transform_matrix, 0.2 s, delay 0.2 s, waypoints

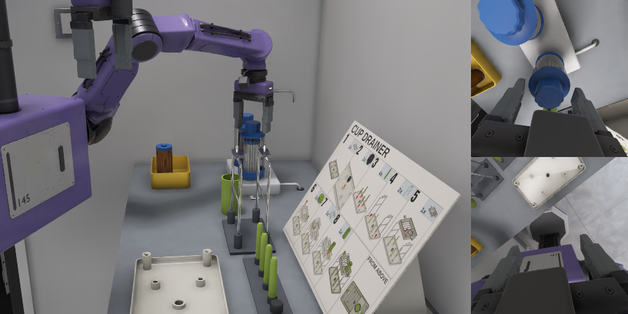R 350 -78 1174, 0 0 -100, 0 -100 0, 94. L 432 475 945, 0 0 -100, 98 -19 0, 75. Base. Camera 813 -777 1296, -31 90 -32, 94 33 2
right matrix: 1.000 0.001 0.001 0.350 0.001 -1.000 0.000 -0.078 0.001 0.000 -1.000 1.174; gripper: 0.094
left matrix: 0.188 0.982 -0.002 0.432 0.982 -0.188 -0.001 0.475 -0.001 -0.002 -1.000 0.945; gripper: 0.075
base: 0.000 0.000 0.000

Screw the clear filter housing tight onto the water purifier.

right matrix: 1.000 0.000 0.000 0.349 0.000 -1.000 0.000 -0.079 0.000 0.000 -1.000 1.174
left matrix: -0.778 0.629 -0.001 0.432 0.629 0.778 -0.002 0.476 -0.001 -0.002 -1.000 0.945
base: 0.001 0.000 -0.001
